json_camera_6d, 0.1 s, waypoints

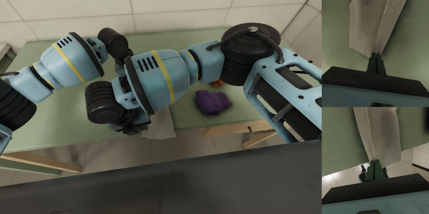R -61 70 465, 29 38 88, 94 -27 -19, 2. L -87 -125 591, 29 34 89, -94 27 20, 2. Base. Head -8 58. Camera 1280, 0 -53 -85
{"right": {"position": [-0.061, 0.070, 0.465], "rotation": [-0.164, -0.885, 0.435, 0.943, -0.270, -0.195], "gripper": 0.002}, "left": {"position": [-0.087, -0.125, 0.591], "rotation": [0.176, 0.899, -0.402, -0.942, 0.272, 0.196], "gripper": 0.002}, "base": [0.000, 0.000, 0.000], "head": [-0.140, 1.014]}

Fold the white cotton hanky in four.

{"right": {"position": [-0.081, 0.079, 0.476], "rotation": [-0.169, -0.884, 0.435, 0.926, -0.293, -0.237], "gripper": 0.002}, "left": {"position": [-0.108, -0.115, 0.601], "rotation": [0.182, 0.895, -0.408, -0.926, 0.295, 0.234], "gripper": 0.001}, "base": [0.000, -0.001, 0.000], "head": [-0.139, 1.012]}
